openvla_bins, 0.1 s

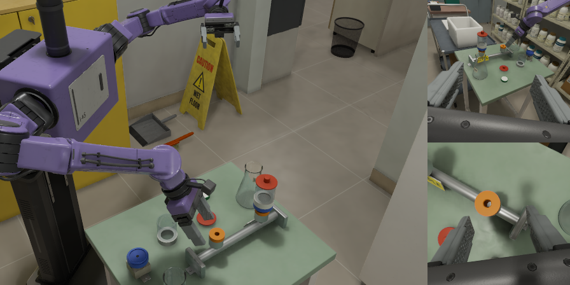R -26 210 1085, 42 78 46, -25 59 -77, 74. L 24 -318 1403, 6 79 -61, -100 4 -4, 94. Base. Camera 955, 4 -79 -62

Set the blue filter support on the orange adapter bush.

109 131 125 130 133 139 200 128 128 128 128 128 128 255 128 128 128
